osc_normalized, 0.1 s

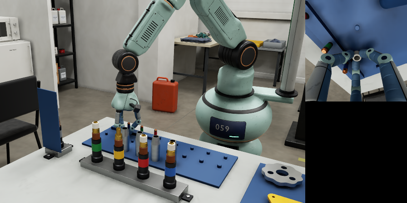R 372 -314 26, 0 0 -100, 38 -93 0, 13, tips 0 -13 146, 14 8 146, -13 7 146. Base. Camera 1252 136 469, -88 -35 -32, -37 93 2

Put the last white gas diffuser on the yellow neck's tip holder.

[0.006, -0.001, 0.022, 0.000, 0.000, 0.000, 1.00, 0.000, 0.000, 0.000, 0.000, 0.000, 0.000, 0.000, 0.000, 0.000, 0.000, 0.000, 0.000]
